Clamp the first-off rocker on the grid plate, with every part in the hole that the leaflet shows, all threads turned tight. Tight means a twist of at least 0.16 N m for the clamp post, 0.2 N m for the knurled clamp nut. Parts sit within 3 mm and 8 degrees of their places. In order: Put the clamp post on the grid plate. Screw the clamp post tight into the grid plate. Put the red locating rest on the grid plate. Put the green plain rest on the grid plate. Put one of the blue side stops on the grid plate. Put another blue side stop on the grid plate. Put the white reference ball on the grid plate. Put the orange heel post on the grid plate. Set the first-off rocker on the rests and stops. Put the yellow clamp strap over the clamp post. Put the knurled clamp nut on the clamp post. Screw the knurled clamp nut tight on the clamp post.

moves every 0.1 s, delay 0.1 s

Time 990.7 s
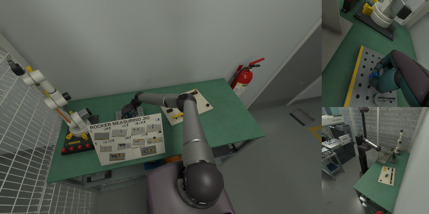C554 R441725386500600495400500497002t516535624i516560625m507545563r490543556l478542551e534634349 E489553

Rt500497500i500503500
Rt500495500i500505500
Rt500493500i500506500m500498503r500498504l500498503
Ri499504500m500499504r500499504l501497505
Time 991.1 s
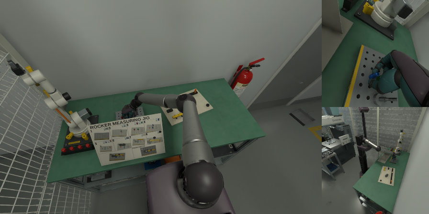C554 R441725386500600495400500497009t515530624i516564625m507545563r490543556l478542551e534635349 E489553

Rt499497500m500499509r500498507l500499503
Rm500499507r500500504l501499505
Rm500498504r500500503
R501498499m499500502r500500502l501499504
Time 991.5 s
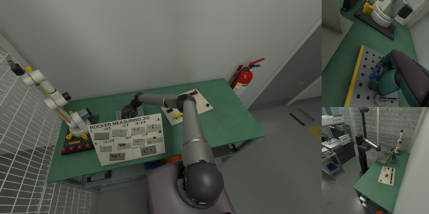C554 R441725386500600495400500497012t515527624i515567625m507542572r490541563l479539557e534635349 E489553

Rm499501502r500500502l500500502
Rm500501502
Rm500501502r500500501
Rr500499501
hold
R501497499r500499501
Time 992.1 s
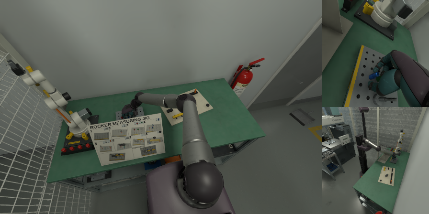C554 R441725386500600495400500497013t515527624i515567625m506543574r490540565l478539559e534634349 E489553

R501488499
R501477499500501500500t500494500i500506500
R504463501499505500500
R508455502498511500500
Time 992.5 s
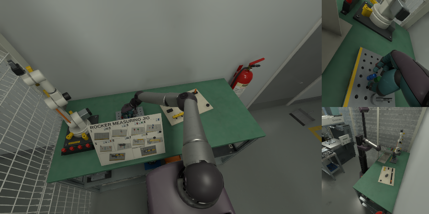C554 R441719386500600495400500499019t515523624i515571625m506544574r490540566l479539559e536629350 E489553

R516459506496517501500
R523470508495520501500
R528482511495522501500
R530488512496522501500e522478497
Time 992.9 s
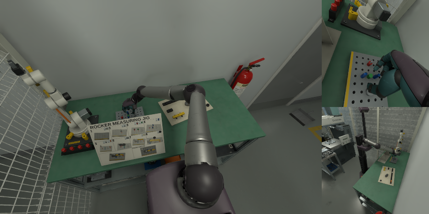C554 R447707389498599490402500521022t515521624i515573625m506544574r490540566l479539559e543616350 E489553

R530492512496522502500
R531494512496522502500
R531496512496522502500
R531496512496522502500
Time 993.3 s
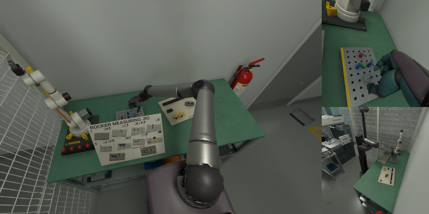C554 R457705394492599487411499546022t515521624i515573625m506544574r490540566l479539559e550609349 E489553

R531497512496522502500
R532497512496522503500
R532498512496522503500
R532499511497522503500
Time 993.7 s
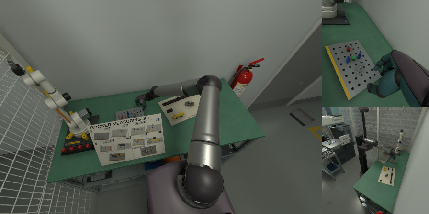C554 R467705398485598485427500568022t515521624i515573625m506544574r490540566l479539559e554601347 E489553

R531500511497522503500
R531500511497522503500
R531500512497522504500
R531499511498522504500
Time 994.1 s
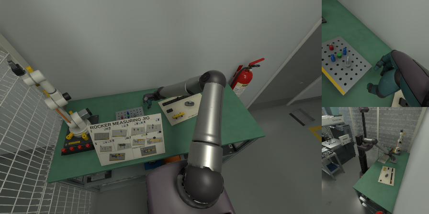C554 R478705402477596486447500585022t515521624i515573625m506544574r490540566l479539559e554594345 E489553

R531499511498522504500
R531499511498522504500
R531500511499522504500
R531500511499522504500
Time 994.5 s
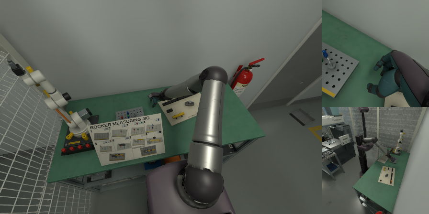C554 R488705407469595491472500596022t515521624i515573625m506544574r490540566l479539559e552589343 E489553

R530500510499522504500
R531499511500522504500
R531499511500522504500
R531500510500522504500
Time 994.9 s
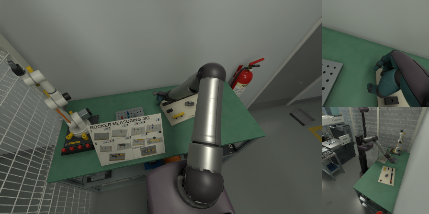C554 R499705412462593499498500600022t515521624i515573625m506544574r490540566l479539559e548585343 E489553

R530500510500522504500
R531499510501523504500
R530499510502523504500
R531500510502522504500
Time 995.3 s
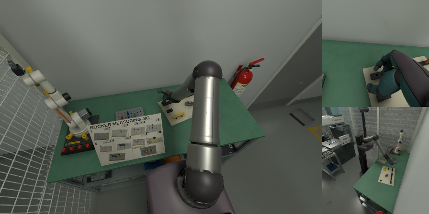C554 R509705416459590511526500597022t515521624i515573625m506544574r490540566l479539559e543583342 E489553

R530500510502522504500e481500501
R530500510502522504500e479500501
R529499510502522504500
R529499510502522503500
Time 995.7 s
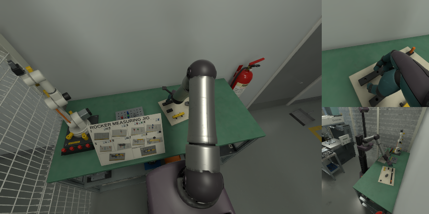C554 R519705420459588524550500587022t515521624i515573625m506544574r490540566l479539559e538583343 E489553

R530500510503522503500
R529501510503522503500
R530502511503523503500
R531503513503522503500
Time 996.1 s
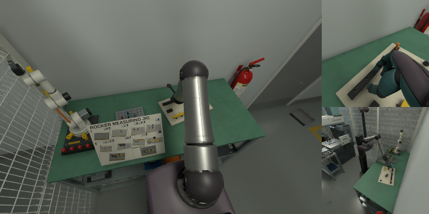C554 R530705425463585537571500570022t515521624i515573625m506544574r490540566l479539559e531585343 E489553

R534506517503520502500
R536510521503516502500
R528514520502510501500
R517515516
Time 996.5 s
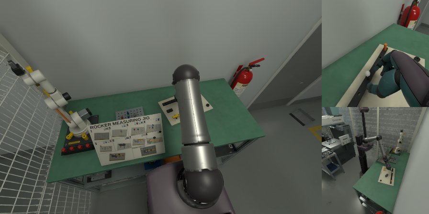C554 R541708432469583546584501554022t515521624i515573625m506544574r490540566l479539559e527592346 E489553

R506511509
hold
hold
hold
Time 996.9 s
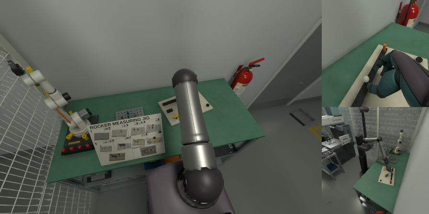C554 R543711435470583547584500553022t515521624i515573625m506544574r490540566l479539559e526596347 E489553

hold
hold
hold
R500500499
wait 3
R498504502500501500500t501503500i500497500
R496509505t501505500
R493514508t500503500
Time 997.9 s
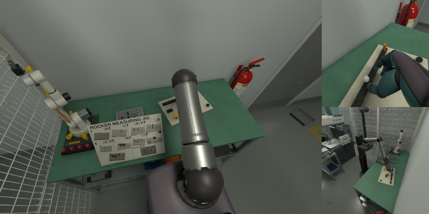C554 R542712435470583547585500553020t515522624i515572625m506544574r490540566l479539559e524598347 E489553

R494515509t500503500i500497500
R495513507t500503500i500497500
R497509505t500504500i500496500
Rt500504500i500496500
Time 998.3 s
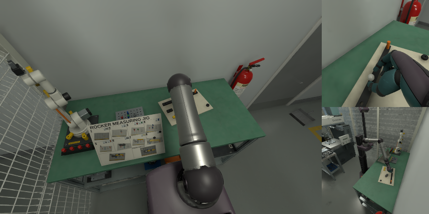C554 R540717438470583547585500553014t515527624i515568625m506544574r490540566l479539559e521604348 E489553

R500502500t500504500i500496500
Rt500504500i500496500
Ri500496500
Rt500503500i500496500
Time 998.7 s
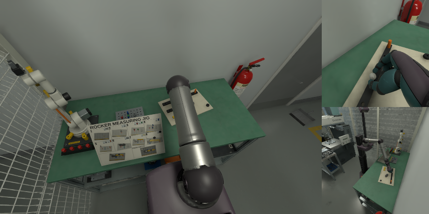C554 R540718439470583547585500553008t515531624i516564625m506544574r490540566l479539559e521605348 E489553

Rt499500500i500499500
Rt500505499i500496499m500500499r500500499
Rt501510497i501491497m500500497r500500497l500500497
Rt501513496i501488496l501500497
